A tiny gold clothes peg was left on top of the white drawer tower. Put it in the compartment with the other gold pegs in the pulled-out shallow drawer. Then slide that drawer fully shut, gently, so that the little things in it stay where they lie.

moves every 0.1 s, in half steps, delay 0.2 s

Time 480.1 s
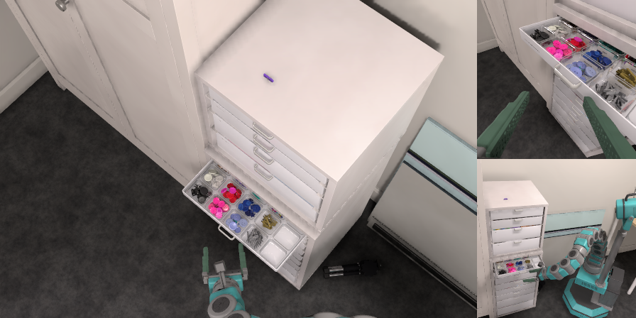C568 R476904351491559581599501510080e535832284

R534498537
R534498537
R534498535
R534498535
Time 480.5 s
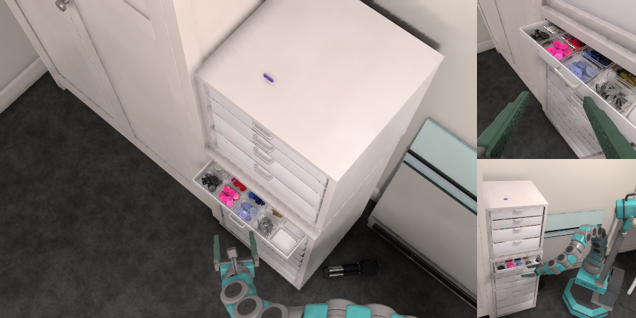C568 R483904359491559581599501510080e541830290

R530498532
R525498527
R522498525
R520498520
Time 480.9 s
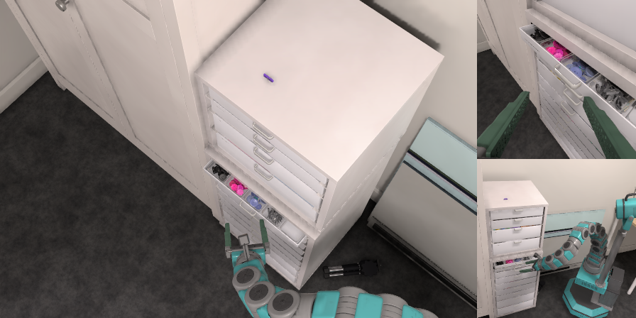C568 R490904366491559581599501510080e546830296

R517498516
R514498513
R510498510
R507498505
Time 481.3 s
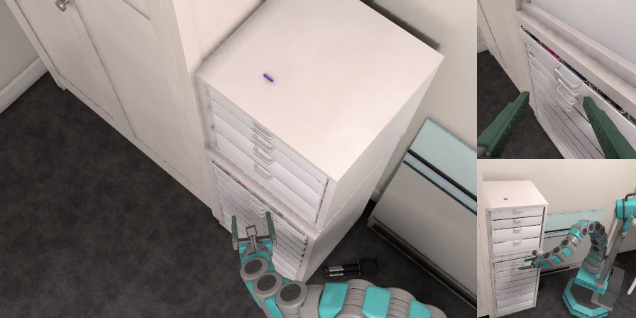C568 R493904370491559580599501510080e549829298

R506498503
hold
R504498501
hold
